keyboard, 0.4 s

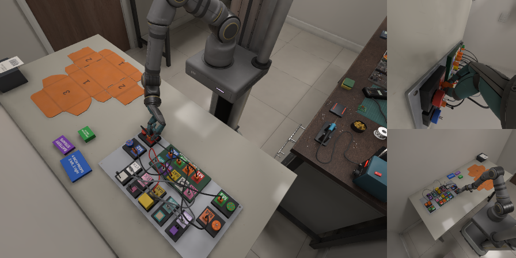R -130 656 423, -45 57 -69, 81 -7 -58, 3, tips 13 30 104, 13 53 106, 5 38 52. Base. Camera 696, 4 82 58, 100 -5 0

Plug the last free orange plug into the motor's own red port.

> d1 s2 i2 j2 x3
